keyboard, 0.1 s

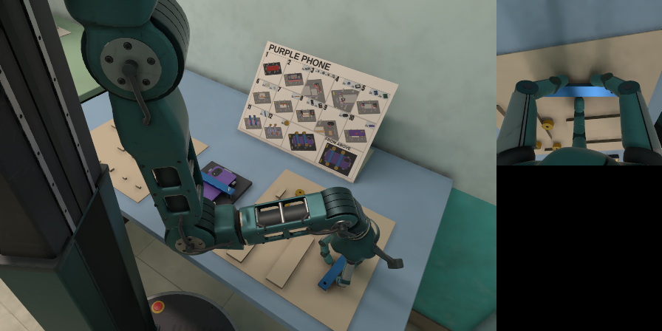R 254 703 424, 0 100 0, -95 0 -30, 42, tips 0 -29 152, 25 15 153, -26 15 152. Base. Camera 719, 4 68 73, 100 -6 0

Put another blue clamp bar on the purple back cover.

> x9 thumb 0 3 0 index -3 -2 0 middle 2 -1 0
